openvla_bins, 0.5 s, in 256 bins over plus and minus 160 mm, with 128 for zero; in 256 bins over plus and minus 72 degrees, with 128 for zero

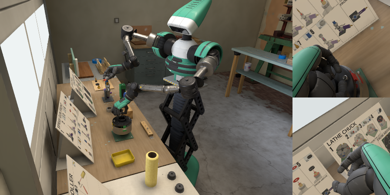R -267 -130 1376, -52 79 -32, -78 -30 54, 7, tips 15 31 125, 16 63 125, 6 43 74, -10 40 66, -22 39 59. L -170 118 1332, -3 89 45, 95 -11 29, 7, tips 17 -31 106, 18 -63 108, 7 -43 74, -10 -41 66, -21 -39 59. Base. Camera 832, 3 -89 -45

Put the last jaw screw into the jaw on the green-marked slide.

128 128 128 128 128 128 19 128 128 128 128 128 128 128 128 128 128 128 128 128 128 128 179 116 122 128 138 132 18 128 128 128 128 128 128 128 128 128 128 128 128 128 128 128 128 128 128
